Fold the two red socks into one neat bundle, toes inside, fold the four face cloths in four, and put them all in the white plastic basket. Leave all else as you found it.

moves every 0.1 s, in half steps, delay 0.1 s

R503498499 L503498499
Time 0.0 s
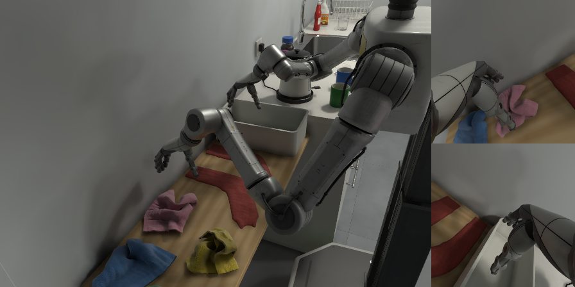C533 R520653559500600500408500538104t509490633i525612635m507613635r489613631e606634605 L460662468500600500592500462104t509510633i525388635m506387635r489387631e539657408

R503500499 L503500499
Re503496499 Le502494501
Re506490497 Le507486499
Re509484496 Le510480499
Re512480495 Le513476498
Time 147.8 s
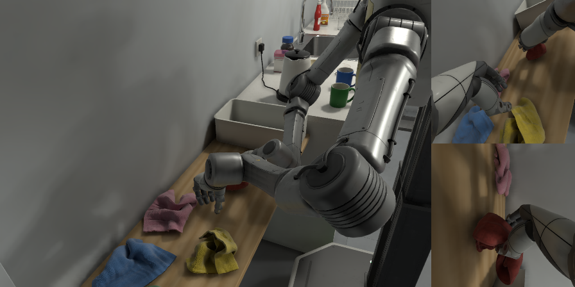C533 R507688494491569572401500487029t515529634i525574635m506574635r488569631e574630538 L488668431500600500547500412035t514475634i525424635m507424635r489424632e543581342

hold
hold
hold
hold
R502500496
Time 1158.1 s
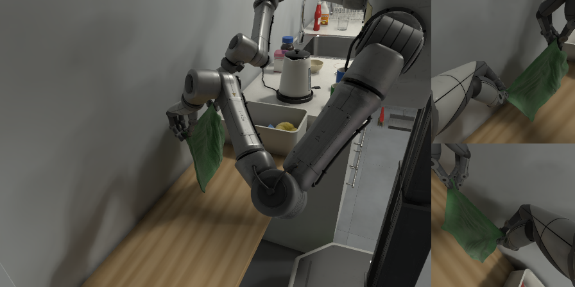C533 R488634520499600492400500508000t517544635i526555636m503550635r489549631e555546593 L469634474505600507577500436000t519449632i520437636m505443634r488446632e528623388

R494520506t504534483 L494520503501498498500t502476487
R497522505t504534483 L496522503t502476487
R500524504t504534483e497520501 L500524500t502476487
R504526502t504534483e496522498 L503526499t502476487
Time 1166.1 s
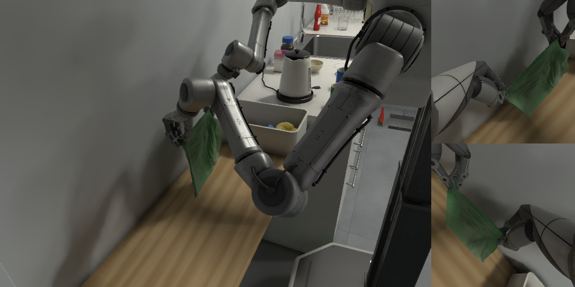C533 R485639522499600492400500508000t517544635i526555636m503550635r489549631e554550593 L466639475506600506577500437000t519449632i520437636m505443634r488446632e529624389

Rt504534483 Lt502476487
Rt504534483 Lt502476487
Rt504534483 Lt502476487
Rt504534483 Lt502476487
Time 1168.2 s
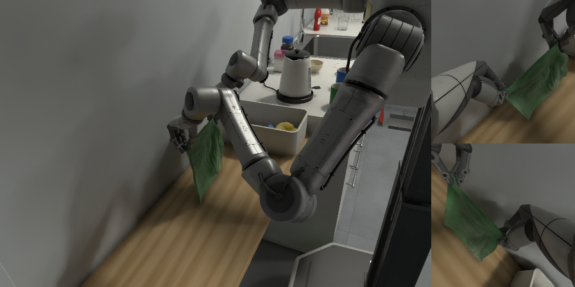C533 R490649520499600492400500508000t517544635i526555636m503550635r489549631e555559593 L470645473505600507577500437000t519449632i520437636m505443634r488446632e535627387

R537510486t504534483e502516501 L537510486t502476487
R540510485t504534483e502514501 L540510485t502476487
R540510485t504534483e502512501 L540510485t502476487
R539512487498500499500t504534483e504516502 L539512487t502476487
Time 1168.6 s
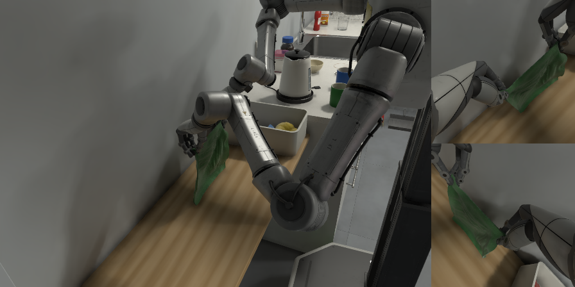C533 R497651517499600492400500508000t517544635i526555636m503550635r489549631e555562593 L478647470505600507577501437000t519449632i520437636m505443634r488446632e540630383

R539512487t504534483e503520499 L539514487t502476487
R539512487t504534483e503520499 L537514486t502476487
R539512487t504534483e503520499 L537514486t502476487
R539516487t504534483e502524496 L537518486t502476487
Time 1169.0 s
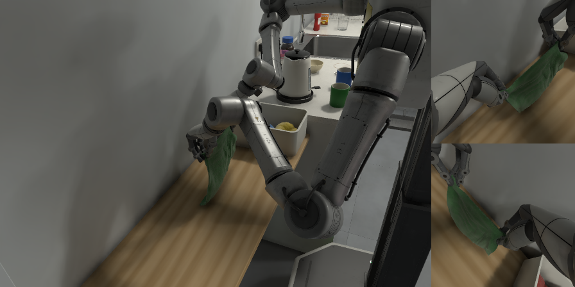C533 R504654514499600491400500508000t517544635i526555636m503550635r489549631e556566593 L485651467505600507577500437000t519449632i520437636m505443634r488446632e547632379

R537520486t504534483e502526496 L537522486t502476487
R536522488t504534483e503530495 L536526488t502476487
R536522488t504534483e503528495 L535528487t502476487
R534524489t504534483e503528495 L534530489t502476487
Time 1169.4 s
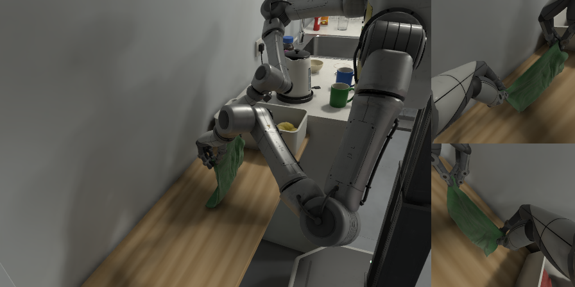C533 R512659511499600491400500508000t517544635i526555636m503550635r489549631e556572592 L492656464505600507577500437000t519449632i520437636m505443634r488446632e556634375

R531524490t504534483e502528492 L531528490t502476487
R528524490t504534483 L528528490t502476487
R527524492t504534483 L525528491t502476487
R524524493t504534483 L525528491t502476487
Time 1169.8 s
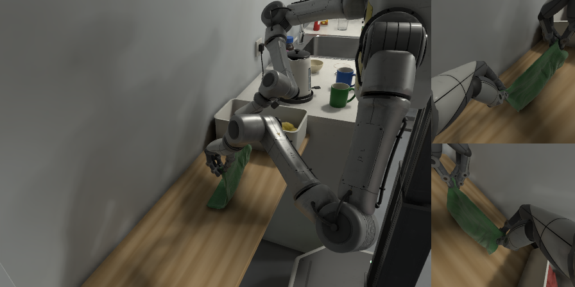C533 R517664509499600491400500508000t517544635i526555636m503550635r489549631e557578591 L498662462505600507577500437000t519449632i520437636m505443634r488446632e563635373

R522522494t504534483 L523524492t502476487
R522522494t504534483 L522524494t502476487
R519522494t504534483 L519522494t502476487
R516520495t504534483e501516494 L517522494t502476487
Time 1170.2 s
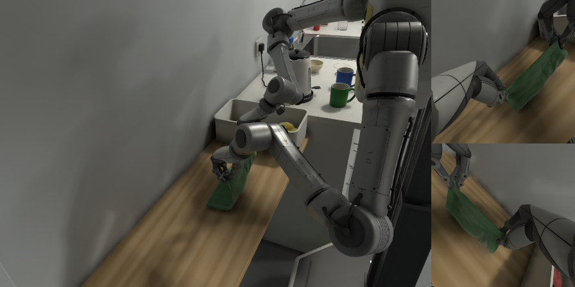C533 R521669507499600491400500508000t517544635i526555636m503550635r489549631e558583590 L502668461505600507577500436000t519449632i520437636m505443634r488446632e569636372

R514516496t504534483 L514518496t502476487
R511512497t504534483 L511514497t502476487
R507506499t504534483 L506508497t502476487
R506502501t504534483 Lt502476487
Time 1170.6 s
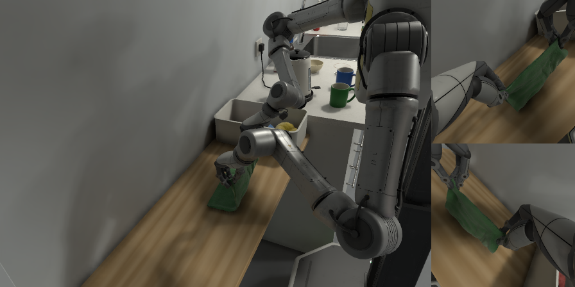C533 R523672506499600491400500508000t517544635i526555636m503550635r489549631e559586589 L504671460505600507577500437000t519449632i520437636m505443634r488446632e572637371

Rt504534483 L502498501t502476487
Rt504534483 Lt502476487
Rt504534483 Lt502476487
R502498501t504534483 Lt502476487
Rt504534483 Lt502476487
Rt504534483 L503500499t502476487
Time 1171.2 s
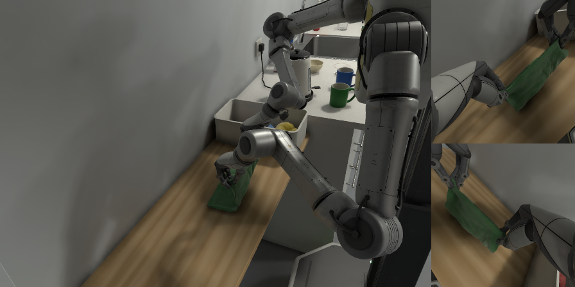C533 R523672506500600491400500508000t517544635i526555636m503550635r489549631e559586589 L504671460505600507577500437000t519449632i520437636m505443634r488446632e572637371

R501502503t504534483 L502506501t502476487
R501508503t504534483 L502512501t502476487
R500512504t504534483 L499516502t502476487
R497514505t504534483 L496518503t502476487
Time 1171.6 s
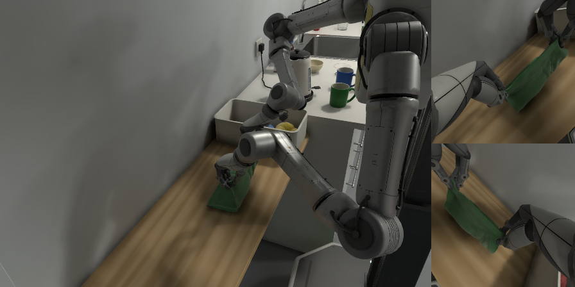C533 R523674507500600491400500508000t517544635i526555636m503550635r489549631e559587589 L503673460505600507577500437000t519449632i520437636m505443634r488446632e573637371

R493516508t504534483 L494518503t502476487
R489516508502500501500t504534483 L490518506t502476487
R484516509t504534483e497500496 L483518506t502476487
R478516511t504534483e497498496 L477516508t502476487
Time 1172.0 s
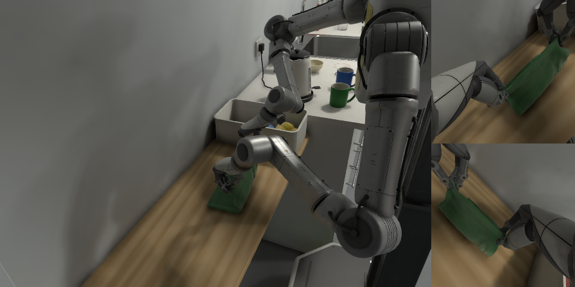C533 R520678508499600492400500508000t517544635i526555636m503550635r489549631e559588589 L501678461505600507577500436000t519449632i520437636m505443634r488446632e572638373

R473516512t504534483e500500500 L474516511t502476487
R473516512t504534483e500502500 L473516512t502476487
R475518512t504534483e499504497 L473518512t502476487
R477520513t504534483e500506496 L474520511t502476487
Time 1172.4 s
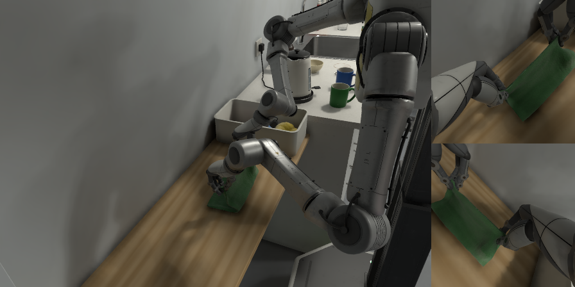C533 R514682510500600492400500508000t517544635i526555636m503550635r489549631e559589588 L495682463506600507577500436000t519449632i520437636m505443634r488446632e568639377

R478524511t504534483e501510494 L477522508t502476487
R481526510t504534483e503514495 L480524507t502476487
R484526509t504534483e503516495 L483526506t502476487
R486526508t504534483e503514495 L484526507t502476487
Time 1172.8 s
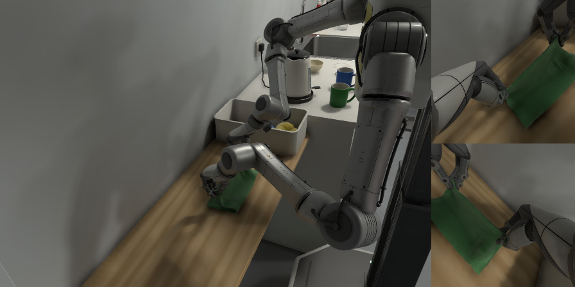C533 R510687512500600492400500508000t517544635i526555636m503550635r489549631e559591587 L490687465506600507577500436000t519449632i520437636m505443634r488446632e565640380

R487524507t504534483e504514493 L487524507t502476487
R490524506t504534483e504516493 L491524504t502476487
R494524506t504534483e504516493 L494524503t502476487
R497522505t504534483e506516494 L496522503t502476487
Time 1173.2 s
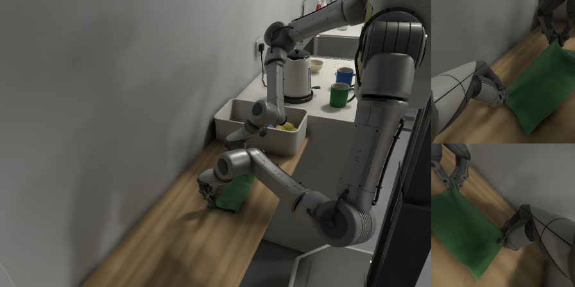C533 R507693513500600492400500507000t517544635i526555636m503550635r489549631e560594585 L488693466506600507577500436000t519449632i520437636m505443634r488446632e564641382

R497518505t504534483e505514496 L496518503t502476487
R498516504t504534483e503512495 L497514501t502476487
Rt504534483e502508496 L500508500t502476487
R502502501t504534483 Lt502476487
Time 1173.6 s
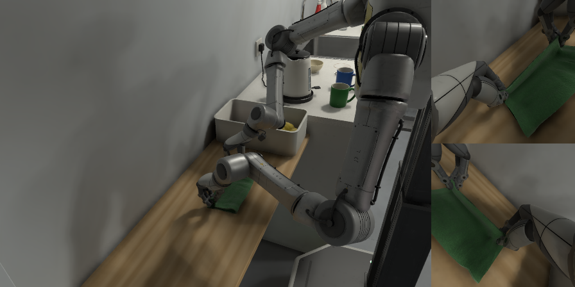C533 R506696514499600492400500507000t517544635i526555636m503550635r489549631e560597584 L487696467506600507577500437000t519449632i520437636m505443634r488446632e564641384

Rt504534483 Lt502476487
Rt504534483 Lt502476487
Rt504533483 Lt502476487
Rt502523489i496486494m503498497r500507501 Lt501486493i503517493m501502498r500496500
Rt500503497i499504500m503509500r500512501 Lt498505500i504504497m502493500r500492500
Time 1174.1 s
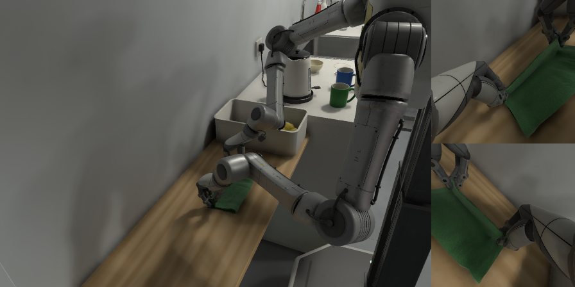C533 R506696514499600492400500508000t517544634i526555636m503551635r489550631e561597584 L487696467505600507577500437000t519449631i521437636m505443634r488445632e564641384

Rt498488500i500513500m502518503r500522503 Lt497519503i504494499m502487501r500488500
Rt498485500i500516500m502514500r500513500 L502498501t496522503i501493499m501487501r500491499
Rt497483501i499516499m502515500r500508499 Lt496521503i501492500m501488502r500491500
Rt499493500i499506499m501506499r500503498 Lt499507501i500494500m501493501r500494500
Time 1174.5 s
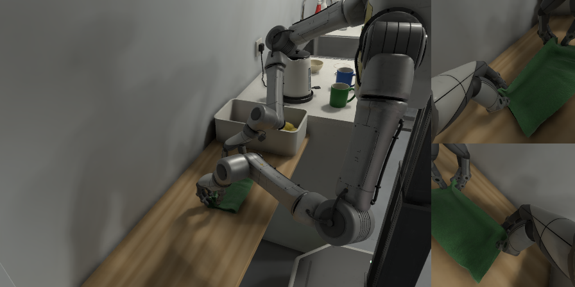C533 R506696514499600492400500508022t515531634i526571636m507568635r489568632e561597584 L487696467505600507577500437024t515469634i525430635m506429635r488433631e564641384

Rt500499500i499500499 Li500498500m500498500
Rt500502500i500497500r500502500 Lt500497500i500501500m500502500r500498500
hold
Li500502500
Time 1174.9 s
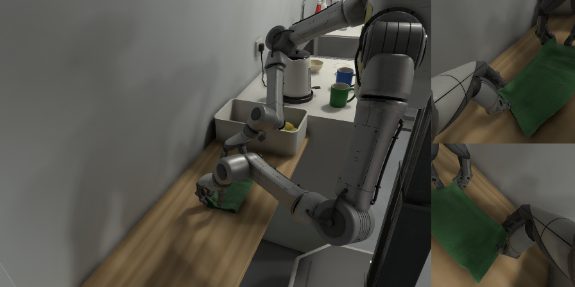C533 R506696514499600492400500508025t515530634i525571635m507571635r489571631e561597584 L487696467505600507577500437025t515470634i525429635m507428635r488429631e564641384

Lm500501500
R502498501 L502498501
R499496502 L499498502
R494496503 L495496504
R490496506 L490496506
R484496507 L484496507
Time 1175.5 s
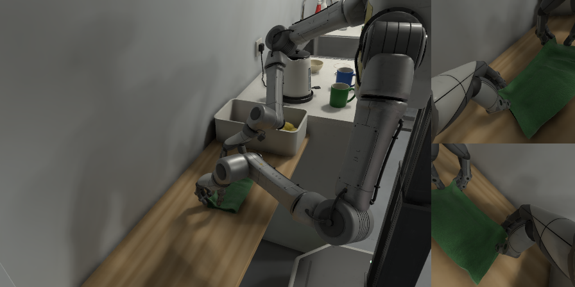C533 R505696514499600492400500508025t515530634i525571635m507571635r489571631e560596584 L486696467505600507577500437024t515469634i525429635m507429635r488429631e563641385

R481494510 L482494508
R476492510e490488497 L478492511
R476488510e489484499 L475486512
R476480510e490480501 L476480510
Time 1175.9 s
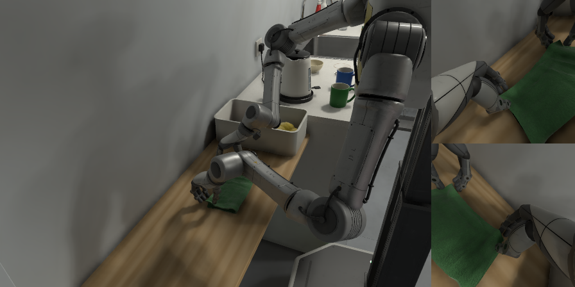C533 R501695516499600492400500508025t515530634i525571635m507571635r489571631e559595584 L482695469505600507577500437024t515469634i525430635m507429635r488429631e560641386

R478468511e489472503 L479468509
R482458508e487464507 L482460508
R487450507e489458512 L484448507
R492448507e489458512 L490446506
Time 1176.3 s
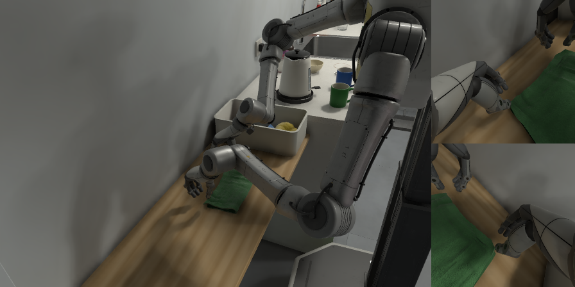C533 R496688518499600492400500508025t515530634i525571635m507571635r489571631e557587585 L476689471505600507577500437024t515469634i525430635m507429635r488429631e553639387

R495462504e492470507 L496462503
Re498488504
hold
hold
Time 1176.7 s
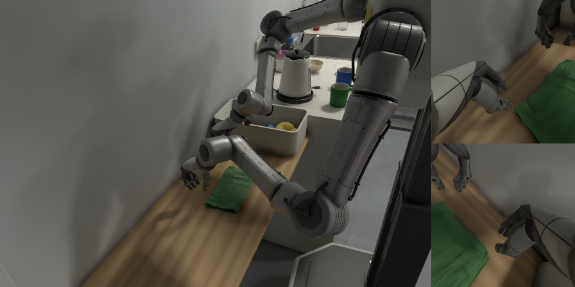C533 R495682519499600492400500508025t515530634i525571635m507571635r489571631e556584587 L475682471505600507577500437024t515469634i525430635m507429635r488429631e551638387

hold
hold
R500500500 L501498503
hold
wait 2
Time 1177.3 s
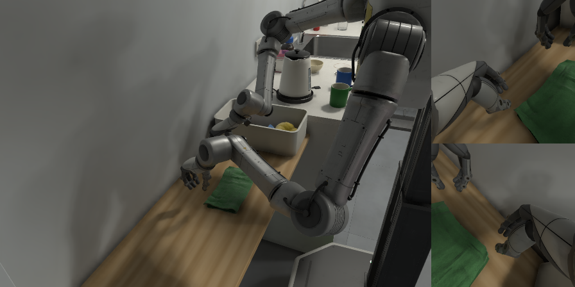C533 R494683519499600492400500508025t515530634i525571635m507571635r489571631e556584586 L475683472505600507577500437024t515469634i525430635m507429635r488429631e551638387

R505484503 L504496502500504500500
R506470506502500501500 L506492501500508500500t500501500i500498500m500499500r500499500
R507460508e494464511 L508490502499512502500t500503500i500497500m500498500r500497500
R509456509503500499500 L510490503499512502500
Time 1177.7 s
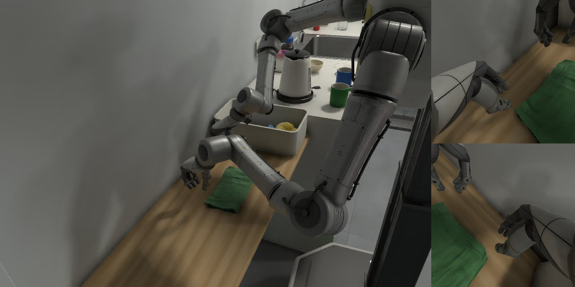C533 R495679519499600492400500508025t515530634i525571635m507571635r489571631e555580588 L475682472506600507575500434025t515470634i525429635m507429635r488428631e550637386

R511454513504502500500 L510488503499512502500
R512450516504502500500 L511488504499514502500m500499500
R514448517e498454512 L513488505497516501500t499504500i500496500m500496500r500496500
R514448519505500498500 L515490506497518501500t500501500i500499500m500499500r500499500
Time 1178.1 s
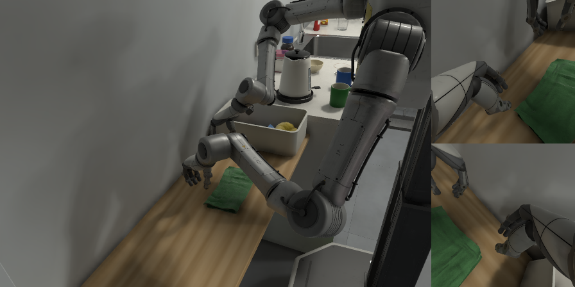C533 R496671522499600495400499509025t515530634i525571635m507571635r489571631e555574590 L477680472505600505569501428029t515472634i525427635m507427635r488426631e548635384

R516448520505500498500 L515490506499518502500t499504500i500497500m500496500r500497500
R517448523505502498500 L514490508499518502500t500501500i500499500m500499500r501500500
R518450526 L516490509499520502500t499504500i500496500m500496500r500496500
R519452531504502500500e512452520 L518492508499520502500t500501500i500499500m500499500r500499500
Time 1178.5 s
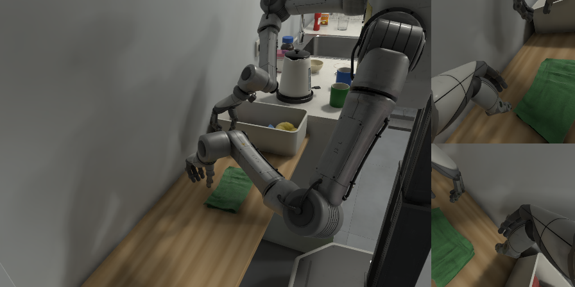C533 R499659527499600498400499509025t515530634i525571635m507571635r489571631e557561596 L480678474504600503558500418036t514475634i525423635m507423636r489423631e544632381

R521456537 L520494509499520502500t499503500i500497500m500496500r500496500
R524456540 L520496509499522502500t500501500i500499500m500499500r500499500
R527460547501502498500 L523498513499526502500t499504500i500496500m500496500r500496500
R528460552 L526500514500528500500t500501500i500499500m499500500r500499500
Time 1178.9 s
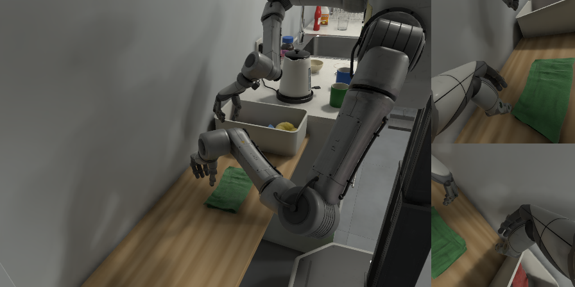C533 R504650534499600500401499510025t515530634i525571635m507571635r489571631e563552602 L483678475503600502544500410041t514478634i525421635m507420636r489420631e541628379

R531462556e546458541 L528502515500530500500t499504500i500497500m500497500r500497500
R534464559498502499500e554460543 L530502516502530501500t500500499i499500500m500499500r500500499
R534464562e558460541 L533504518502530501500t499504500i500496500m500496500r500496500
R535466565500502500500 L535504519502530501500t500501500i500499500m500499500r500499500
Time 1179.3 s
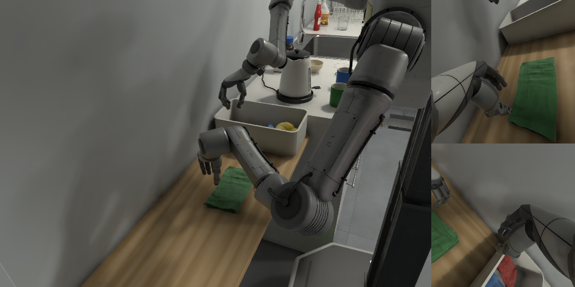C533 R510642546499600499401500512025t515530634i525571635m507571635r489571631e574544611 L489679478502600501524501403046t513480634i525418635m507418636r489418631e537625378

R537468566 L534506521501530503500t499504500i500496500m500497500r500496500
R536470568500504500500 L533510518499530502500t500501500i500499500m500499500r500499500
R534470567e570466531 L532508517500530500500t499504500i500496500m500496500r500496500
R535472565501502498500 L528508515500530500500t500501500i500499500m500499500r500499500
